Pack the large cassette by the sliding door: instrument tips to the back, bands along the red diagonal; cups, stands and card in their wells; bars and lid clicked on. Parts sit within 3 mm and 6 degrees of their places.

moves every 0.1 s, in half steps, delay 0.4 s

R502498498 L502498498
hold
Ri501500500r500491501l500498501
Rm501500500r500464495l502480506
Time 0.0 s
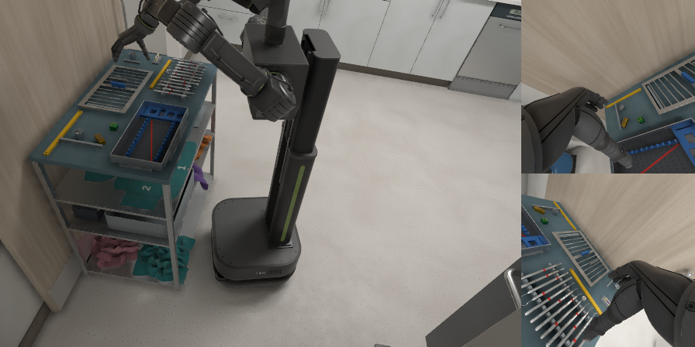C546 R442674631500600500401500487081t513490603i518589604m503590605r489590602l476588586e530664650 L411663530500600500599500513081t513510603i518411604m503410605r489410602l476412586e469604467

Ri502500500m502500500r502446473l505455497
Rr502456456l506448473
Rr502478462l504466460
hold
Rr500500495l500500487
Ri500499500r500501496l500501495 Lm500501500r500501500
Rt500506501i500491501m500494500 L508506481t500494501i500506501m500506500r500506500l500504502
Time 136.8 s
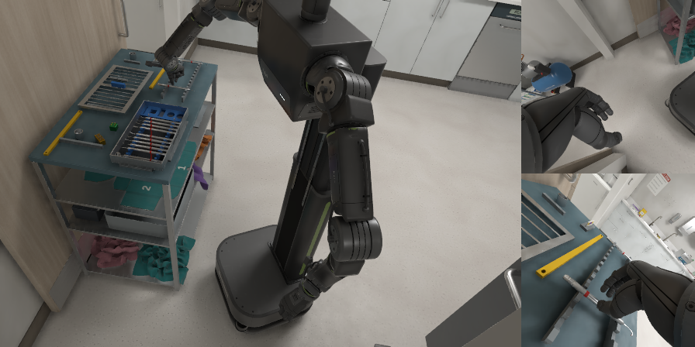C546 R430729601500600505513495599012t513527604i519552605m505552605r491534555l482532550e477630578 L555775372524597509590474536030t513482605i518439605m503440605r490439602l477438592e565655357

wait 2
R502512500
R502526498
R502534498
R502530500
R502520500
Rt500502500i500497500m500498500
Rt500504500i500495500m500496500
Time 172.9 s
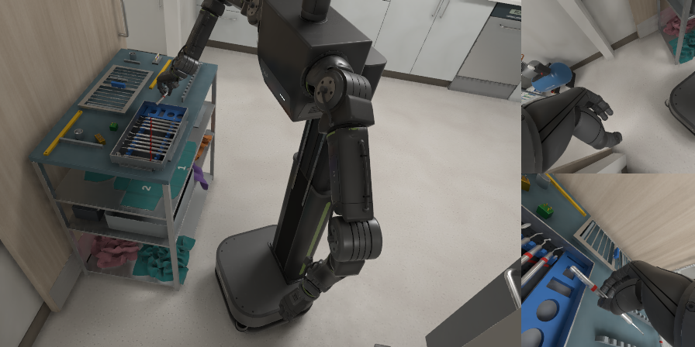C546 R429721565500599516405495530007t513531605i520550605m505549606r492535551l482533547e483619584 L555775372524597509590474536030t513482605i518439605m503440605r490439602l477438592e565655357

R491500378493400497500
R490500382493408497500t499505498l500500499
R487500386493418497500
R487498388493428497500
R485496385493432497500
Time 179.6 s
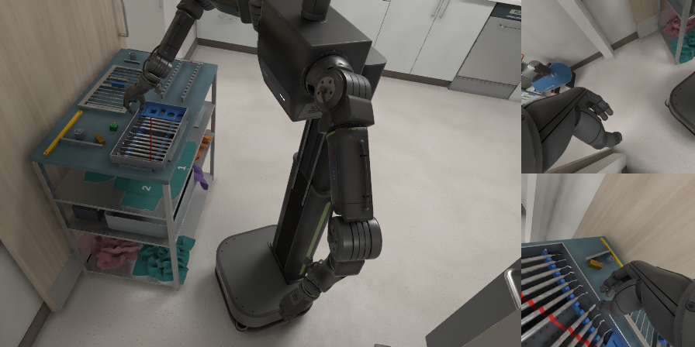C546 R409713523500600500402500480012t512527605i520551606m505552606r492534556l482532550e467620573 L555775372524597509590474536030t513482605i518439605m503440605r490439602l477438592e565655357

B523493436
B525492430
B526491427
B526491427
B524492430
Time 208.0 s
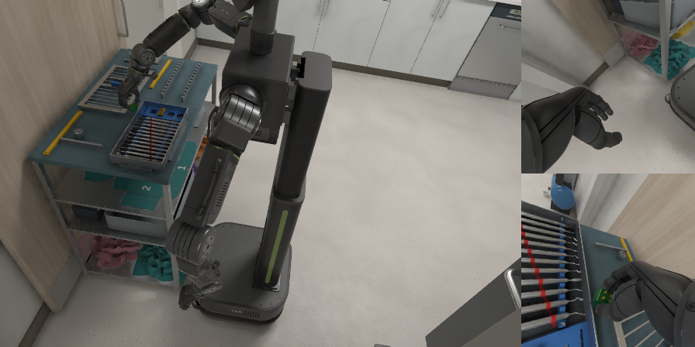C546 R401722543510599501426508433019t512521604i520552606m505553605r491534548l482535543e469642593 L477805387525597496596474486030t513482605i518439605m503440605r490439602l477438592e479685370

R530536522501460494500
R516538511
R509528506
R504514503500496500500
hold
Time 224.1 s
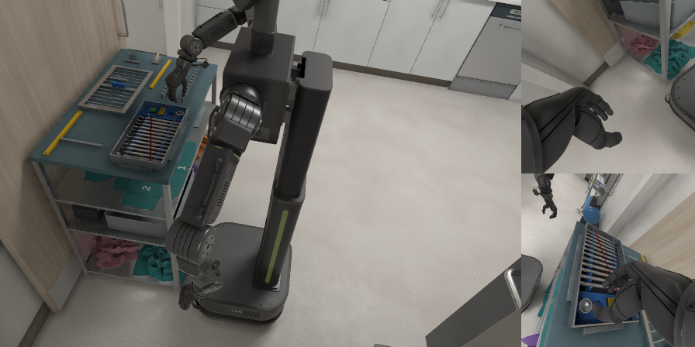C546 R444714552505600502438505422033t512516605i520562605m506562605r491535555l482533549e512642608 L477805388525597496596474486030t513482605i518439605m503440605r490439602l477438592e479685370

B497493504
B494486509
B491478514
B488471518
B485464522
B482458525
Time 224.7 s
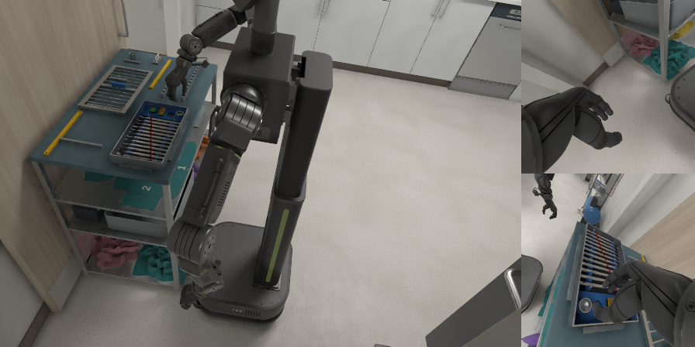C546 R444714552505600502439505421033t512516605i520562605m506562605r491534556l482533550e512641609 L479805389526597497596474487030t513482605i518439605m503440605r490439602l477438592e480685371

B480452529
B479447532
B477442535
B476439537
B475436539
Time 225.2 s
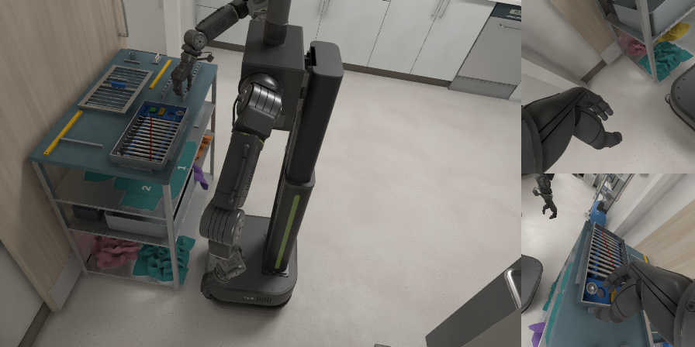C546 R448714563505600503445505417033t512516605i520562605m506562605r491534556l482533550e512642623 L496805403526597499597474495030t513482605i518439605m503440605r490439602l477438592e496685383

B474434540
B474433541
B474433541
B474434540
B474436539
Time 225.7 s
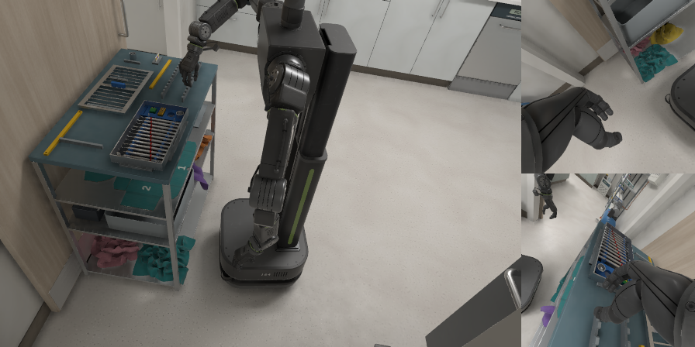C546 R453714583504600503457505410033t512516605i520562605m506562605r491534556l482533550e508641650 L523805430525597502596474508030t513482605i518439605m503440605r490439602l477438592e525685410

B476439537
B477442535
B479446532
B480451530
B482457526
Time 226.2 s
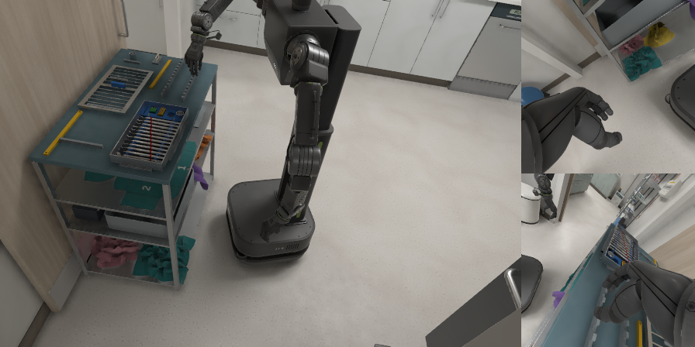C546 R456714605504600504471504404033t512516605i520562605m506562605r491534556l482533550e500642679 L547805464525597506594475522030t513482605i518439605m503440605r490439602l477438592e553685445

B485463523
B488470518
R501498496500500500500 B490477514
B493485509
B497492505
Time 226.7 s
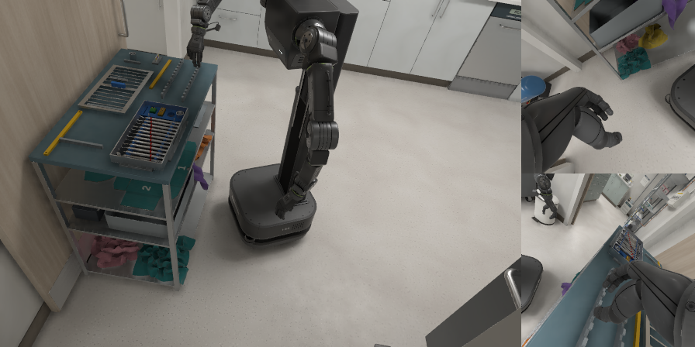C546 R456714622503600504482504402033t512516605i520562605m506562605r492534556l482533550e490642701 L562805492524597508591475533030t513482605i518439605m503440605r490439602l477438592e570685475

hold
hold
hold
R502500500
hold
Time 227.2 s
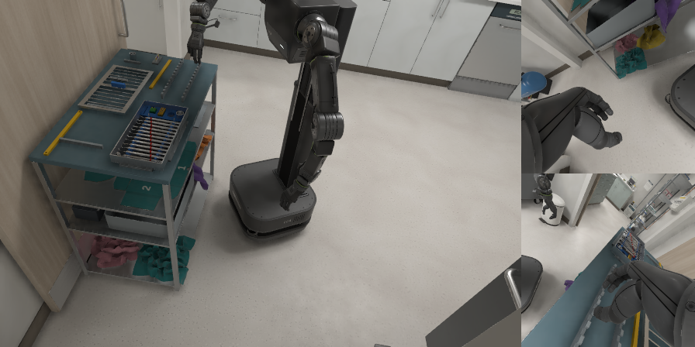C546 R455714627503600504486504401033t512516605i520562605m506562605r491534556l482533550e486641710 L566805502524597509590475536030t513482605i518439605m503440605r490439602l477438592e576685487

hold
hold
hold
R484494509500508500500t500504500i500496500m500497500
R462488519500520500500t500505500i500495500m500495500
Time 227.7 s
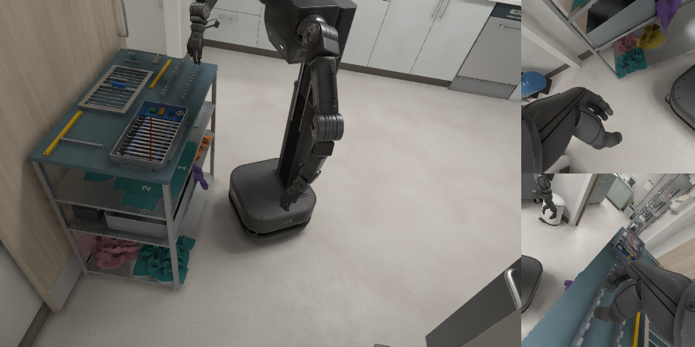C546 R455714627503600504486504401033t512516605i520562605m506562605r491534556l482533550e486642710 L566805502524597509590474536030t513482605i518439605m503440605r490439602l477438592e576685487

R431482532500534502500t500505500i500495500
R406476543500546502500t500505500i500495500m500495500
R386474554500558502500t500502500i500498500m500498500
R374474562500568502500t500505499i500497499m500497499r500500499
R369478567499576504500t500501500i500498500m500498500r501500500
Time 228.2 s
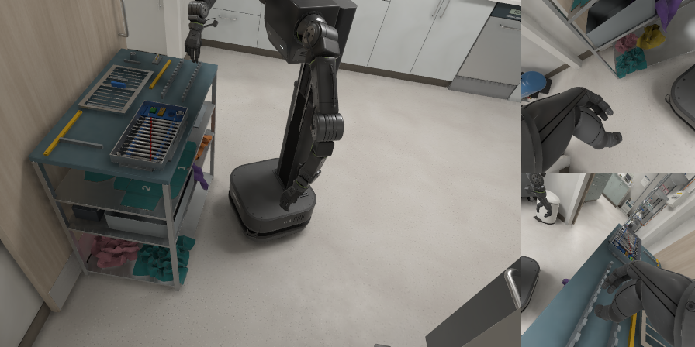C546 R451713628504600504480504402026t513520605i520558605m506558605r491534556l482533550e486641710 L566805502524597510590474536030t513482605i518439605m503440605r490439602l477438592e576685487

R369484571499582504500t500504499r500500499
R374496572499588506500t501509498i499495499m499496499r500500498l500500499
R386510574501592506500t500502500i500499500m500499500r499500500l500500501
R403528573501594506500t500498501i500501500m500501500r500500501
R420542570501594506500m500502501l500500501e464504475
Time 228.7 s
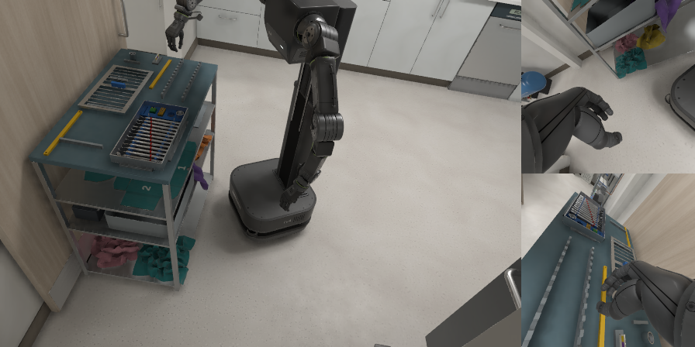C546 R427708640504600502440504420017t513525604i520554605m506554605r492534555l482533550e486641710 L566805502524597509590474536030t513482605i518439605m503440605r490439602l477438592e576685487

R437552565501592506500
R452558558503586507500
R469562545503566505500
R482560531503546505500
R491550517502526502500
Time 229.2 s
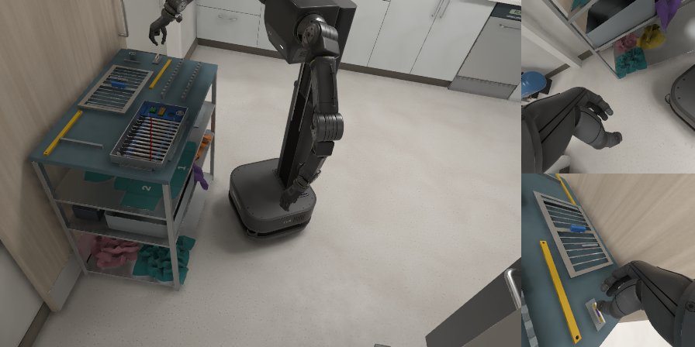C546 R405713654503600499404502473015t513526604i520554605m505554605r492534556l482533550e481641707 L566805502524597509590474536030t513482605i518439605m503440605r490439602l477438592e576685487

R497536507
hold
hold
hold
hold
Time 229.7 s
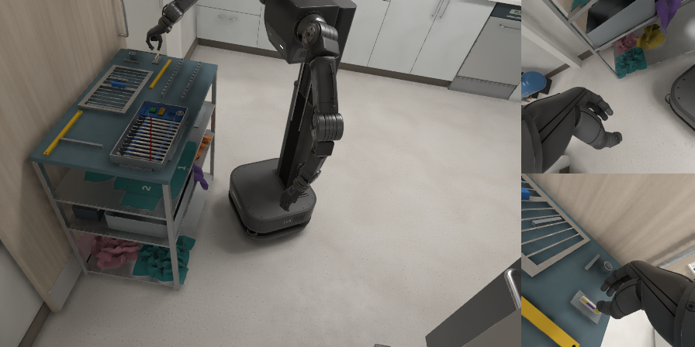C546 R399725662500600500401500512016t513525605i520554605m505554605r492534556l482533550e475644701 L566805502524597509590474536030t513482605i518439605m503440605r490439602l477438592e576685487

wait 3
R506514501
R510530502
R509540504
R508540501
R504528501
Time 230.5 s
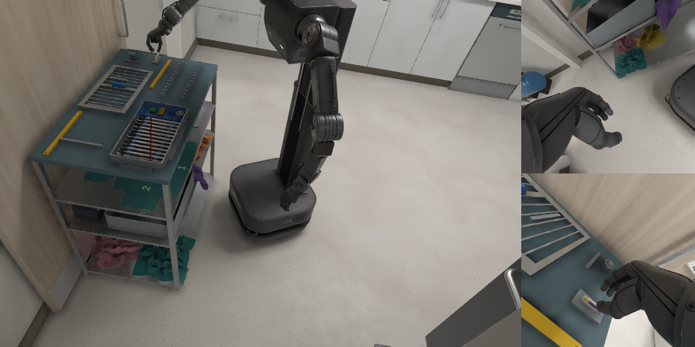C546 R399726662500600500401500513016t513525605i520554605m505554605r492534556l482533550e474645700 L566805502524597509590474536030t513482605i518439605m503440605r490439602l477438592e576685487

Rt500504500i500498500m500497500
Rt500506500i500496500m500495500
Ri500495500m500495500
Rt500505500i500495500m500495500
Rt500505500i500495500m500495500
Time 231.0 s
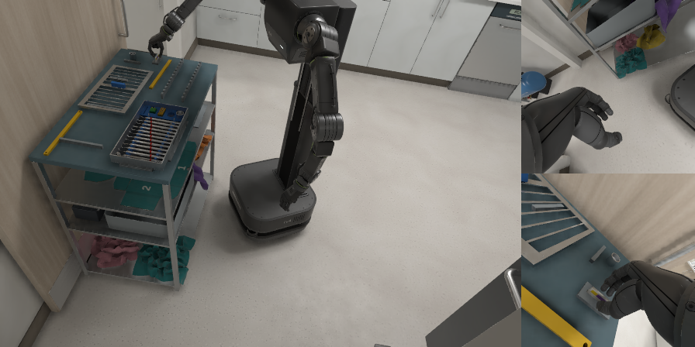C546 R400734662500600500401500513016t513525605i520554605m505554605r492534556l482533550e473648699 L566805502524597509590474536030t513482605i518439605m503440605r490439602l477438592e576685487

Rt500505500i500495500m500495500
R502496500t500505500i500495500m500495500
R502486500t500503499i500499500m500498499
R502470500t500508497i499498499m500497498r500500499l501500499
R502446500t501510496i499497498m500496497r500500497l501500498
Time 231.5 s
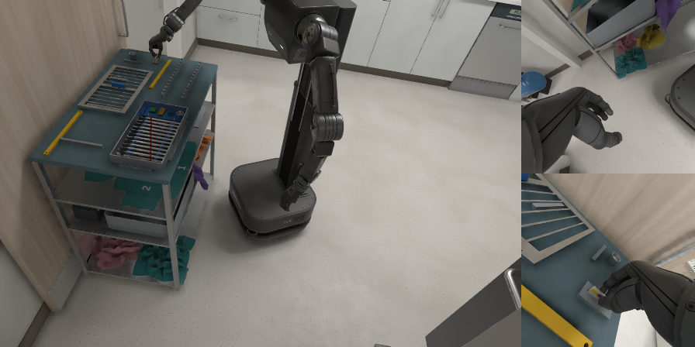C546 R400734662500600500401500513001t513533605i520547605m505547606r492534556l482533550e473648699 L566805502524597509590474536030t513482605i518439605m503440605r490439602l477438592e576685487

R501428494t501511496i499495498m500495497
R505430460502500502500t501509497l500500498e501476504
R509442422r500500498l500500498e479482482
R512464384503500505500e456494455
R512480362505502505500e443502436
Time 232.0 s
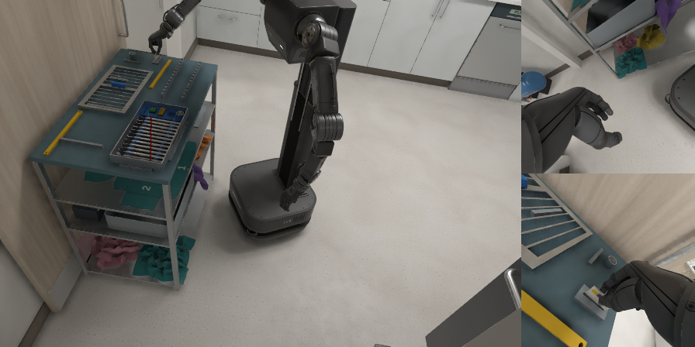C546 R400729662500600500401500513000t513534605i520546606m506545606r492534554l482533549e474647700 L566805502524597509590474536030t513482605i518439605m503440605r490439602l477438592e576685487

R514492350505502507500m499495498r500500498l500500498e434510418
R515496346505500507500e432512406
R515500346505500507500e435516394
R515500346505500507500e440516387
R515498344505500507500r500501499l500501499e445516373
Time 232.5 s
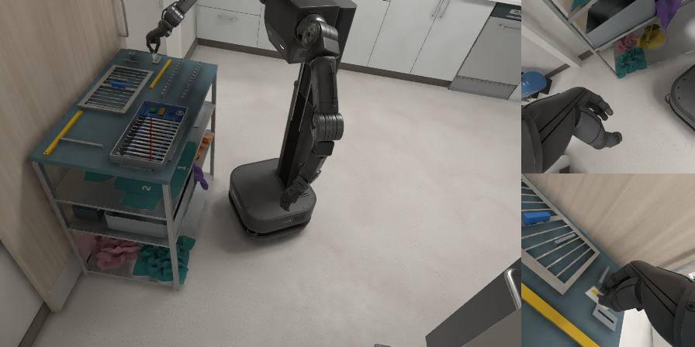C546 R402719643498600502401497513000t513534605i520546606m506545605r492534552l482533547e470644696 L566805502524597509590474536030t513482605i518439605m503440605r490439602l477438592e576685487

R515498344505500507500e454514369
R517498344505500507500e460506354
R517500346505500507500e469484341
R517498346505500507500r499501499l500501499e481474332
R515496348504500509500e496480328
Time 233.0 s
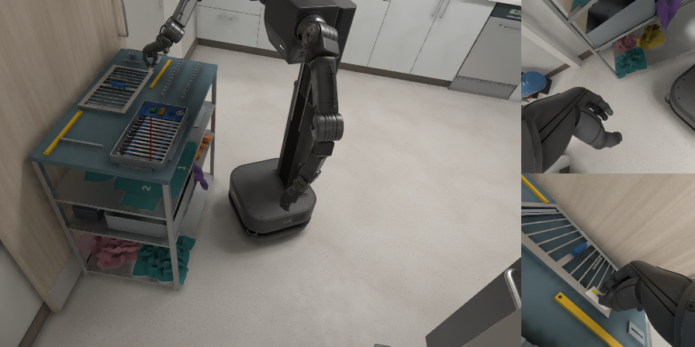C546 R404719612493600506401492513000t513534605i520546606m505545606r492534550l482534545e457647674 L566805502524597509590474536030t513482605i518439605m503440605r490439602l477438592e576685487

R515496348504502509500e514488330
R514498352e529500338
R514508372503500507500e537520360
R513518399e539532391
R510524439
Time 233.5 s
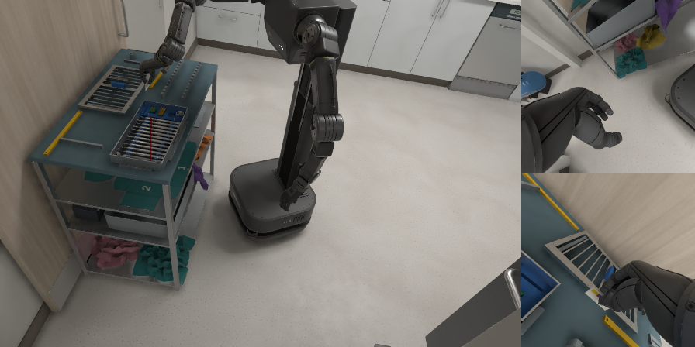C546 R407720580488599510402487513000t513534605i520546606m505545606r491535548l482535544e451645642 L566805502524597510590474536030t513482605i518439605m503440605r490439602l477438592e576685487

R505524472500500502500
R501516492
hold
hold
hold
